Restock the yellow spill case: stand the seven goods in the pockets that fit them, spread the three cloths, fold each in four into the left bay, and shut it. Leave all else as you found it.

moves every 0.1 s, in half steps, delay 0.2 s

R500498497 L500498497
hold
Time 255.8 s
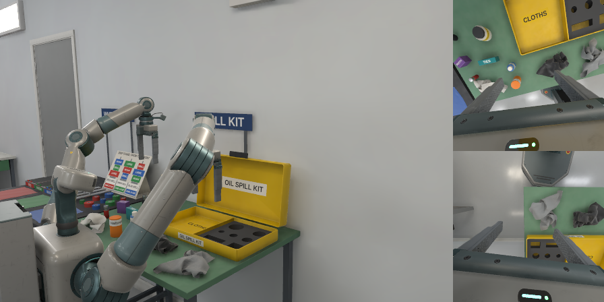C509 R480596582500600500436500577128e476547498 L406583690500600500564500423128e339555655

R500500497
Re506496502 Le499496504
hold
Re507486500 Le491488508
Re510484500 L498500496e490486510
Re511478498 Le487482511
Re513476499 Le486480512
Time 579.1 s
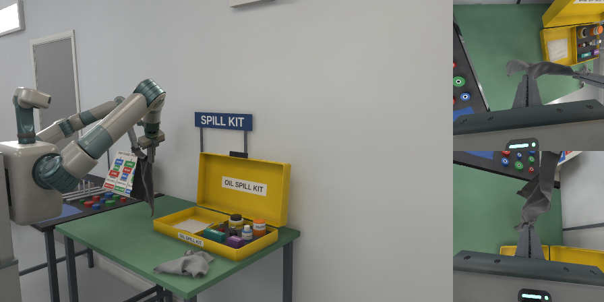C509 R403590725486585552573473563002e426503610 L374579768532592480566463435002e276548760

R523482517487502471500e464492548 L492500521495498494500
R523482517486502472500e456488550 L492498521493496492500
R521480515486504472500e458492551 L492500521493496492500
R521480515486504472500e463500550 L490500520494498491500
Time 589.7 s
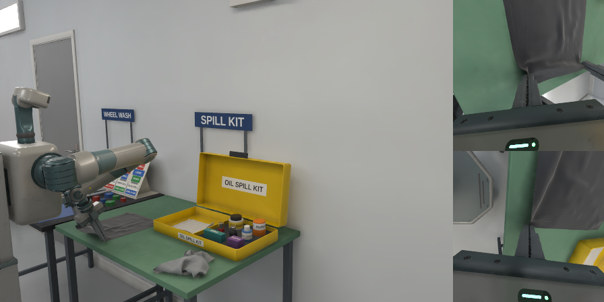C509 R355672668531592523560462571002e405567669 L310672715540585465563447443002e203586745

L501498498
hold
hold
hold
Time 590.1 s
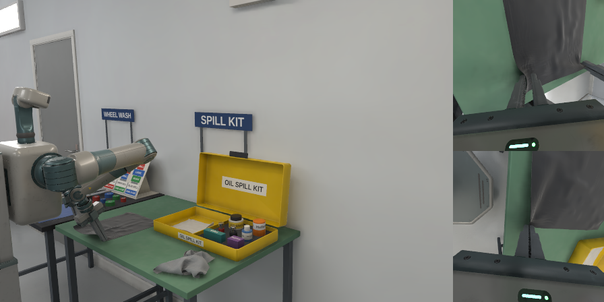C509 R355672668531592523560462571014e405567669 L310672715540585465563447443015e203587745

hold
hold
hold
L498498496
R501500498
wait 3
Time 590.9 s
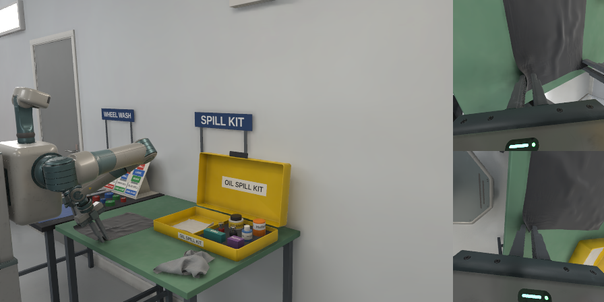C509 R355672668531592523560462571015e405567669 L310672715540585465563447443015e203586745

R499492494499500502500 L497492500
R497484490 L492482504502500501500
R495470486498500503500 L484470508503500502500
R493462482496502505500 L478460513
R495458484497502508500 L478458513505502504500
R498460486497502508500 L481460516505506504500
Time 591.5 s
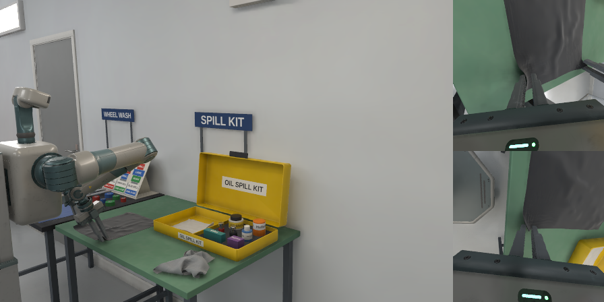C509 R355670667530593522560463571015e406565669 L309670716539585465563448443015e202585744

R504468495497500508500 L492468514508514503500
R511478508495500506503 L505478514508522503503
R519486519495500506500 L515484513510528503500
R521490525495500506500e538474468 L522488514513534502500
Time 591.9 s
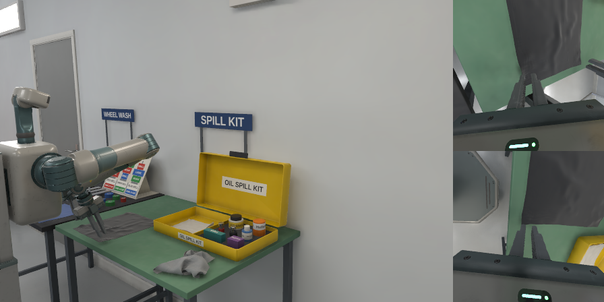C509 R354664665527594520562467571015e409560666 L306663719537587467562450440015e199582742

R523490527495500506500e535470469 L524490515514538501500
R523488527495500506504 L525490516514538501504
R524488528495500506500 L525490516514538501500e558504533
R524490528495500506500 L525490516516538502500
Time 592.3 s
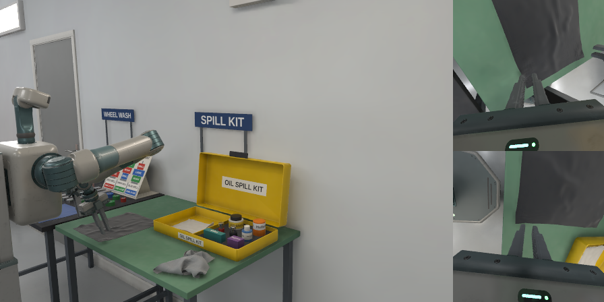C509 R358662669523596517563472572018e415556661 L309661722530589466551455426018e205584746

R526490529495500506500 L525490516516540502500
R524490528495500506503 L525490516516540502503
R526490529497500508500 L524490518514538501500
R523490529497500508500 L524490518514538501500
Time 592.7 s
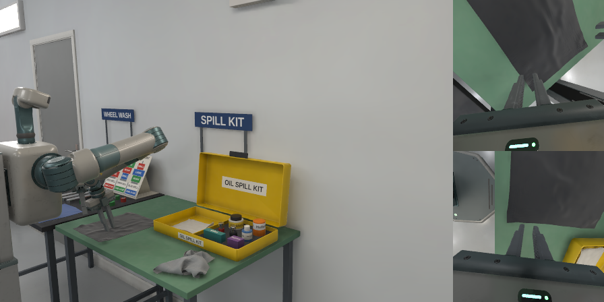C509 R362660674520597514564476573022e421552656 L313660725522592468533462414022e214584751

R524490528497500508500 L524490518516538502500
R523490529495500506503 L525490516516538502503
R524490528495500506500 L527490517516538502500
R523490529495500506500e517490480 L527490517516540499500
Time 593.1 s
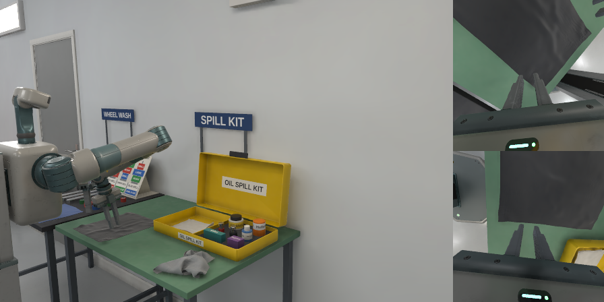C509 R366659679516598512565481574025e426551651 L317659728515595472513470406025e223585755

R524490528495502506500 L526490519516540499500
R524490528494502508504 L524490518516538502504
R524490528495500506500 L526490519516538502500
R526488529497500508500 L527490520516538502500
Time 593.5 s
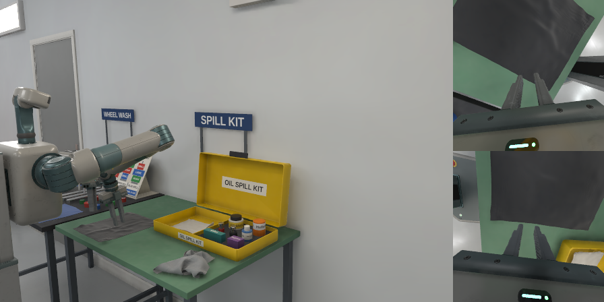C509 R370657684512599509566485574028e429549647 L321657731510597477491478403028e231585758

R526490529497500508500 L529490519514538501500
R524490528495500506503 L527490517514538501503
R524490528495500506500 L526488519516538502500e546488512
R523488529495500506500 L526488519516540502500e549484511
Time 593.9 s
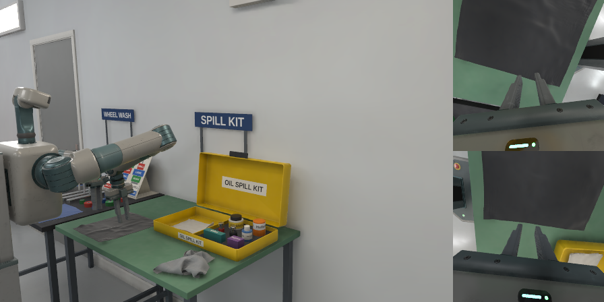C509 R374656689508600506566490574032e431549644 L326656735504599484470486405032e239584760

R524488528495500506500 L527488520517538500500
R523490527495500506503 L529488519516538499503
R522490524495500506500 L525490516514534501500
R517492520 L522490514512530501500
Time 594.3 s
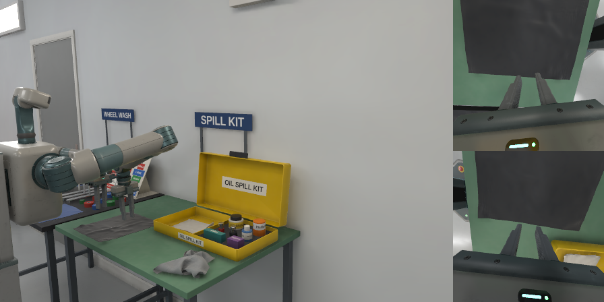C509 R378654694504600503567495574035e433550643 L330655738501600492450494414035e246582762

R514494515499502504500 L516492509509522502500
R510496510 L511494506506514499500
R505496504 L506496502503508500500
R502496501500500500500
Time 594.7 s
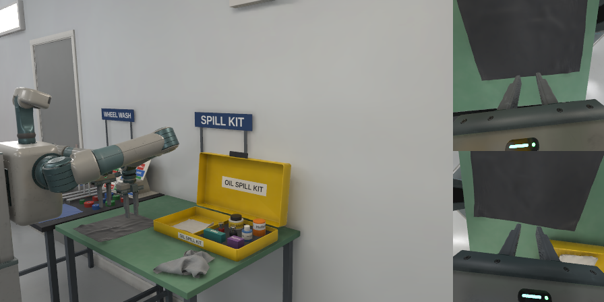C509 R381653698501600500567499574038e434551642 L334653741500600499436499423038e251581763

hold
hold
L500498497
hold
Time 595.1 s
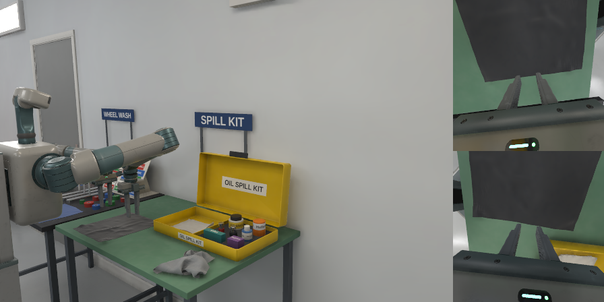C509 R382653699500600500567500574038e434551642 L335653742500600500433500426038e252581763

R499502494 L498502496
R496510492 L495510496
R491526488e496512509 L492524494502502501500
R486544485500502500500 L486544492
R483560483500504500500 L484558491500504500500
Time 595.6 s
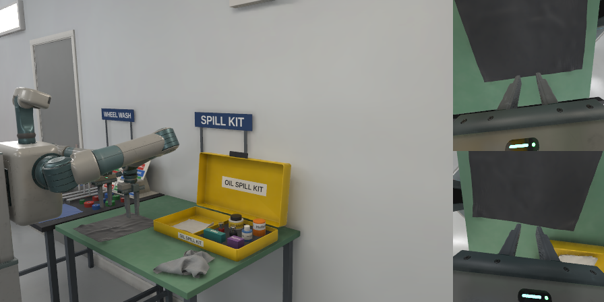C509 R381654699500600500567500574038e434552642 L334654742500600500433500426038e252581763

R484570481 L484568491
R488568486 L489568492
R493562490 L494562495501502498500
R496550495 L498550496
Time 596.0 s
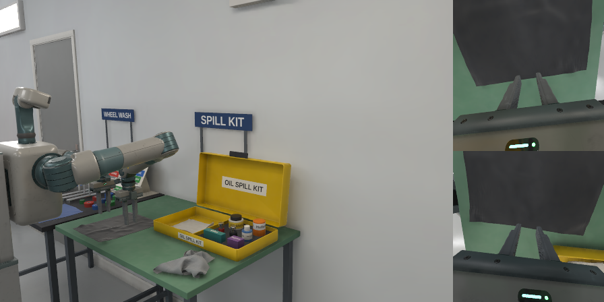C509 R379664696500600500568500573038e433556644 L332664741500600500432500427038e250585762

R498536496 L500536497
R500524497 L500524497
R501518498 L500516497
R501512498 L500510497
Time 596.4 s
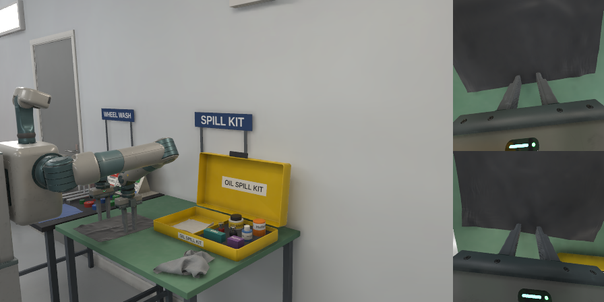C509 R378672696500600500568500573038e433563646 L331672741501600500431500427038e250590761

hold
hold
R500504497500502500491 L501502498500500500491
hold
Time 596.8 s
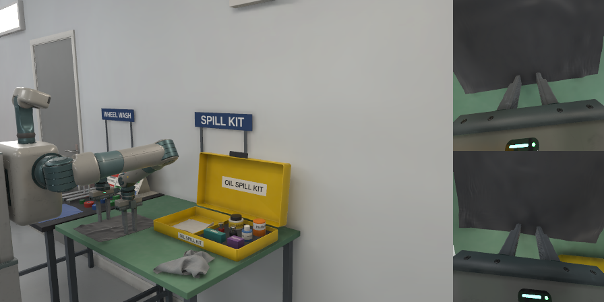C509 R378674696500600500569500573038e433565646 L331674741501600500431501427038e250591761

hold
hold
R500502497500500500494 L501502498500500500494
hold
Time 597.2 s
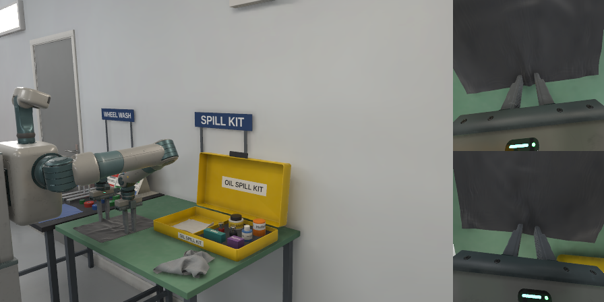C509 R378674696500600500569500572029e433565646 L331674741501600500431500427029e250591761

R500504497500500500492 L500502497500500500492
hold
R501504496500500500492 L500502497500500500492
R501504496502500501492 L500502497500500500492
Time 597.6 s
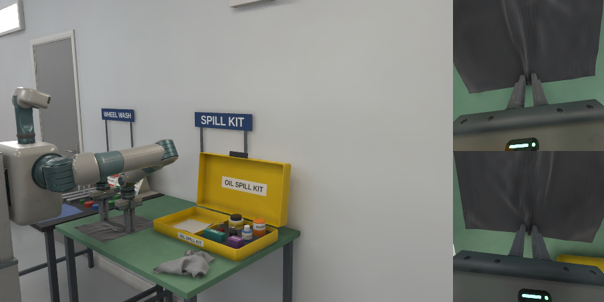C509 R378674696500600500569500572016e433565646 L331674741500600500431500428015e250591761

R501504496500500500495 L500502497500500500495
hold
hold
hold
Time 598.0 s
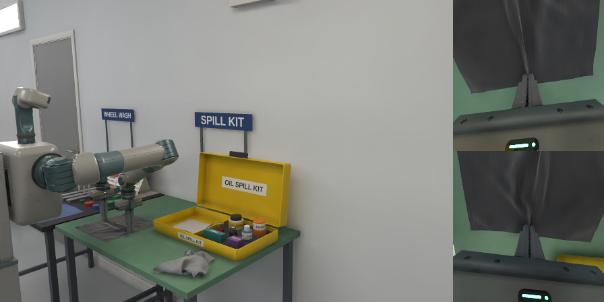C509 R378674696500600500569500572002e433565646 L331674741500600500431500428002e250591761

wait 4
R500494497 L500494497
R500484497 L500482497
R500462497e501472496 L500462497
R500440497e502454491 L500438497
R501422496 L501422496e502458507
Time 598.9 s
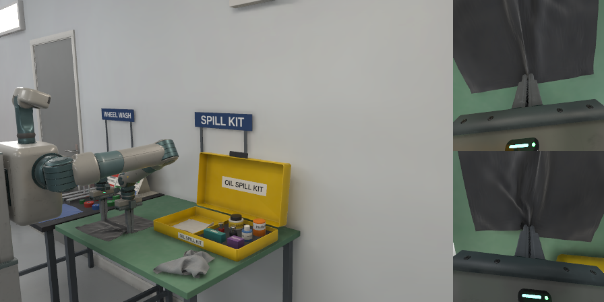C509 R378673696500600500569500572002e433564646 L331673741500600500431500428002e250591761

R501414496 L499414494
R500410497 L500410497
R501410498 L500410497
R500410497 L501410498
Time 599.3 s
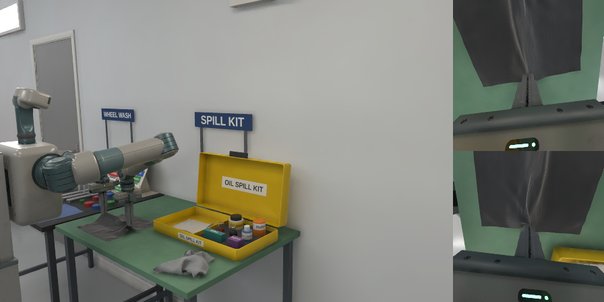C509 R378662696501600500569500572002e433556644 L331662741501600500431501428002e249585762

R498410496 L500410497
R497412498 L501412498
R495418496499504502500e496452485 L502416501500504503500
R486430499500510503500 L506428509499510502500
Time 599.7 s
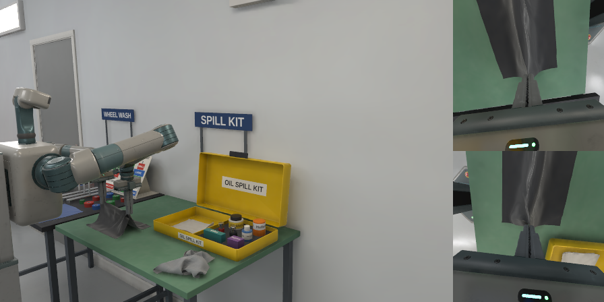C509 R378648696500600500569500572002e434547641 L331648741501600500431501428002e249578763

R476444502500516503500 L510442517498518503500
R464460506498526503500 L513458529499526504500
R451470509496534505500 L518470540499534504500
R446478510496538505500 L521478545499538504500
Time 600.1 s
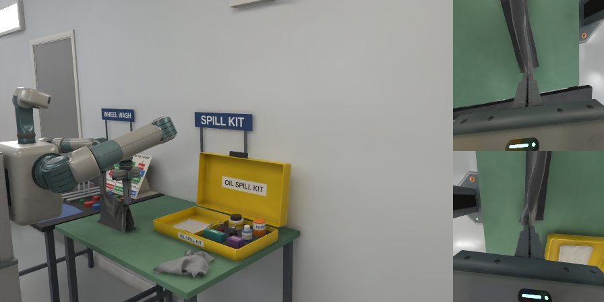C509 R376636696499600500572500569002e433539639 L332636742500600499428499431002e250573763

R441482509498540506500 L524482548499540504500
R441482509498540506500 L524482548499540504500
R441482509498542506500 L523480547499542504500
R441482509498542506500 L523480547499542504500e536486502
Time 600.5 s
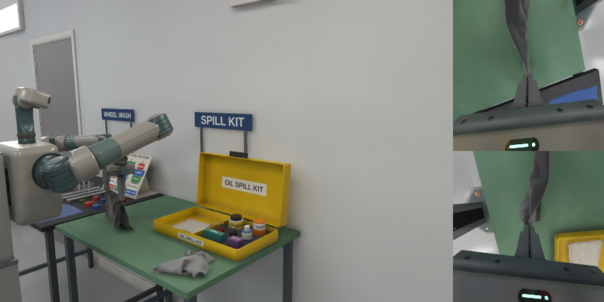C509 R368632698497600498584503554002e428536643 L335632749497600498416497447002e254571763

R441482509498542506500 L522482548499542504500
R440482511499540504500 L522482548499540504500
R440484511499540504500e459478525 L524482545499540504500
R441486513501540506500e459482525 L523484539501540506500
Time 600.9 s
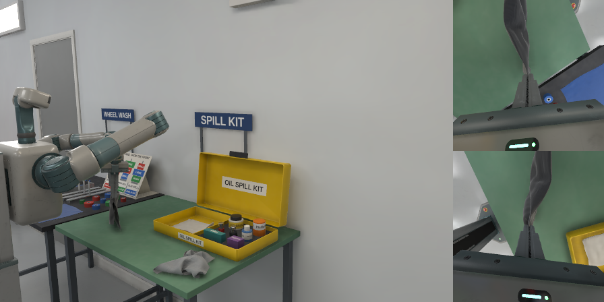C509 R358629700494600498595507532002e422534647 L339629758494600498406493468002e259569764

R439488515500542507500 L522486534501542506500
R437490518500542507500 L521490525501542506500
R437492521501542506500 L521492518501542506500
R435496524501540506500 L522496511504542505500
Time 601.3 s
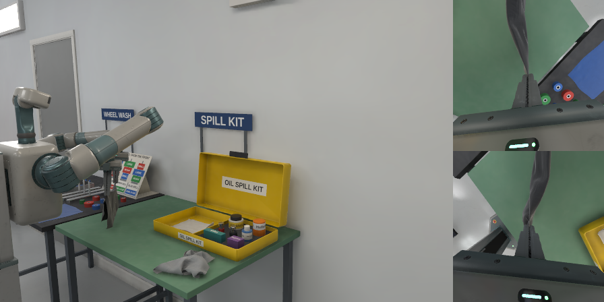C509 R349627703491600500599509509002e416530651 L343627765490600499401490490002e265568764

R434498526502540507500 L521498505504542505500
R434500526502540507500 L522498501504540505500
R435500527504542505500 L521498498502540504500
R437500528504542505500 L521500498502540504500
